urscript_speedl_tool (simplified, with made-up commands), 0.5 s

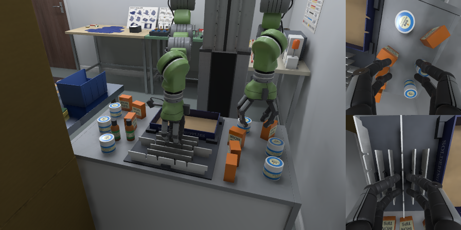R 0 465 654, 0 100 0, 29 0 96, 12, tips 18 -14 146, 18 14 146, -18 14 147, -18 -13 147. L 276 413 678, 0 100 0, 100 0 -3, 52, tips 18 34 146, 18 -34 146, -18 -34 146, -18 34 147. Base. Camera 522, 0 50 87, 100 1 0

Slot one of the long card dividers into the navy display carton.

right: speedl(in_tool([-0.002, 0.000, 0.038, 0.00, 0.00, 0.00]), a=5)
right: rq_move(255)
right: set_thumb([0.000, 0.014, 0.001])
right: set_index([0.000, -0.012, 0.000])
right: set_middle([0.000, -0.015, 0.000])
right: set_ring([0.000, 0.015, 0.000])
left: speedl(in_tool([0.000, 0.000, 0.000, 0.00, 0.00, 0.00]), a=5)
left: rq_move(150)
left: set_thumb([0.000, 0.000, 0.000])
left: set_index([0.000, 0.000, 0.000])
left: set_middle([0.000, 0.000, 0.000])
left: set_ring([0.000, 0.000, 0.000])
set_base([0.000, 0.000, 0.000])
